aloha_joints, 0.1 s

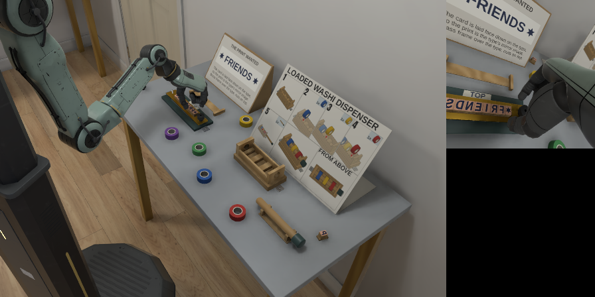R joints 7 3 109 -25 -84 42, 559 -133 79, 1 0 -100, 61 -79 1, 23, tips 19 27 149, 20 86 150, 8 53 89, -13 48 79. Torso joints 705. Base. Camera -468 -766 996, 65 32 -69, 45 -89 1
[0.125, 0.048, 1.904, -0.437, -1.461, 0.727, 0.20, 0.019, 0.027, 0.149, 0.020, 0.086, 0.150, 0.008, 0.053, 0.089, -0.013, 0.048, 0.079, 0.705, 0.000, 0.000, 0.000]

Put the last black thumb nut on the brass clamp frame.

[0.013, 0.056, 1.903, -0.440, -1.471, 0.731, 0.20, 0.019, 0.027, 0.149, 0.020, 0.085, 0.150, 0.007, 0.053, 0.089, -0.013, 0.048, 0.080, 0.705, 0.000, 0.000, 0.000]
